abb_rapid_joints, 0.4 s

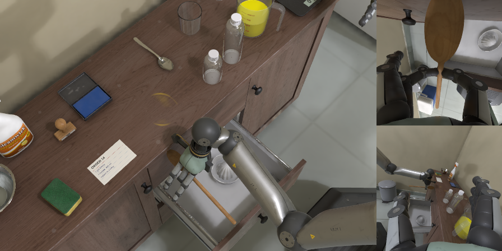R joints 33 47 -6 108 -64 31 126, 538 -137 1100, 17 98 -7, 91 -13 39, 126, tips 0 -75 145, 23 74 147, 0 74 147, -23 74 147. L joints 25 24 -18 82 45 -110 52, 571 421 727, -1 27 -96, -1 -96 -27, 4, tips 0 13 128, 23 -77 145, 0 -8 130, -23 -88 141. Torso joints 652. Camera 219 738 2017, 33 -30 -89, -69 -72 -2
T_ROB_R: MoveAbsJ [32.7,46.7,-6.4,107.8,-64.1,31.4,125.5], vmax, fine, tool0;
T_ROB_R: g_MoveTo 126.1;
T_ROB_R: Set_thumb [0.0,-75.3,145.1];
T_ROB_R: Set_index [23.0,73.6,146.7];
T_ROB_R: Set_middle [0.0,73.6,146.7];
T_ROB_R: Set_ring [-23.0,73.6,146.7];
T_ROB_L: MoveAbsJ [25.4,24.4,-17.7,82.4,45.2,-109.7,52.4], vmax, fine, tool0;
T_ROB_L: g_MoveTo 3.6;
T_ROB_L: Set_thumb [0.0,13.3,128.2];
T_ROB_L: Set_index [23.0,-77.2,145.0];
T_ROB_L: Set_middle [0.0,-8.1,130.3];
T_ROB_L: Set_ring [-23.0,-87.5,141.0];
Set_torso [652.5];

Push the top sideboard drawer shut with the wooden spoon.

T_ROB_R: MoveAbsJ [32.8,46.7,-6.5,107.6,-64.1,31.5,125.4], vmax, fine, tool0;
T_ROB_L: MoveAbsJ [27.6,23.2,-17.5,79.2,44.4,-108.4,52.2], vmax, fine, tool0;
T_ROB_L: g_MoveTo 0.0;
T_ROB_L: Set_thumb [0.0,1.7,120.4];
T_ROB_L: Set_index [23.0,-77.3,144.9];
T_ROB_L: Set_middle [0.0,12.9,114.3];
T_ROB_L: Set_ring [-23.0,-88.9,140.4];
